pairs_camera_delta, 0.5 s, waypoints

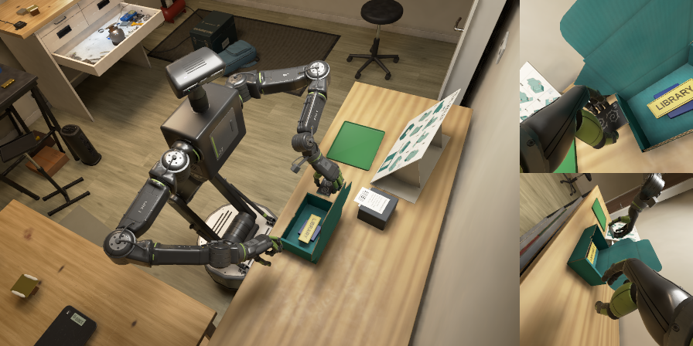R 44 285 1228, 59 61 53, 56 -78 26, 41, tips 15 19 125, 24 75 126, 6 76 125, -10 40 67, -21 40 60. L 256 55 1379, 10 61 79, -86 -34 37, 49, tips 15 -15 124, 21 -79 125, 4 -79 125, -12 -78 121, -27 -75 109. Base. Camera 2138, -11 -60 -79

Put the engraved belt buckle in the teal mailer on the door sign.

R: position x=+0 y=+0 z=+0 grip=+1 index index_x=+0 index_y=+0 index_z=+0 middle middle_x=+0 middle_y=+0 middle_z=+1 ring ring_x=+0 ring_y=+0 ring_z=+0 little little_x=+0 little_y=+0 little_z=+0 | L: position x=-62 y=+91 z=-52 rotation rx=-0.1 ry=+0.0 rz=+0.6 grip=-15 thumb thumb_x=+0 thumb_y=-18 thumb_z=-3 index index_x=+1 index_y=+10 index_z=-2 middle middle_x=+0 middle_y=+5 middle_z=-1 ring ring_x=+0 ring_y=+3 ring_z=+0 little little_x=+0 little_y=+0 little_z=+0 | base forward=+0 left=+0 turn_left=+0.0
